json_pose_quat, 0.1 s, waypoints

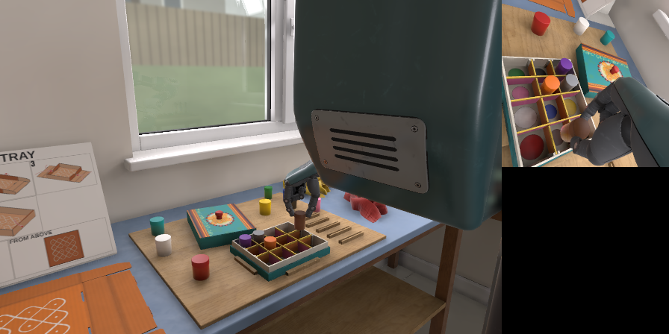R 416 -204 101, 0 1 -100, 71 71 1, 14, tips 15 26 124, 15 65 126, 6 45 62, -11 42 56, -22 42 51. Base. Camera -124 330 422, 78 -56 -26, -58 -81 -1
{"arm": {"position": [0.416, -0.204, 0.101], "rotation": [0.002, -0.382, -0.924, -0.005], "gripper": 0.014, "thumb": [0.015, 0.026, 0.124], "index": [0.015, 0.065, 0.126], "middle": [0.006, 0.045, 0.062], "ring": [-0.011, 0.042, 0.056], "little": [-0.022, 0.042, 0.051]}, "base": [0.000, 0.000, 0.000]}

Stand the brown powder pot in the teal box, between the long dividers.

{"arm": {"position": [0.416, -0.204, 0.076], "rotation": [-0.002, -0.386, -0.923, -0.005], "gripper": 0.000, "thumb": [0.016, 0.035, 0.123], "index": [0.017, 0.056, 0.123], "ring": [-0.010, 0.042, 0.056], "little": [-0.022, 0.041, 0.051]}}
